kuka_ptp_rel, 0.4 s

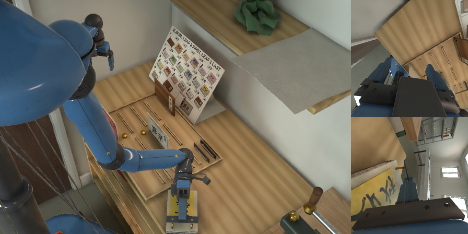R joints 38 4 63 -60 -105 -149, 158 -511 876, -85 -40 -34, -31 -15 94, 1. L joints -10 30 80 0 -110 25, 596 125 1025, 0 0 -100, 26 -96 0, 94. Torso joints 806. Base. Camera -505 -810 2136, 62 31 -72, 46 -89 1

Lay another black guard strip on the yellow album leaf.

R: PTP_REL {A1 2.00, A2 -0.39, A3 -0.64, A4 -0.82, A5 2.08, A6 -0.02}
R: GRIP(0.0)
L: PTP_REL {A1 0.03, A2 0.07, A3 -0.17, A4 0.01, A5 0.08, A6 -0.02}
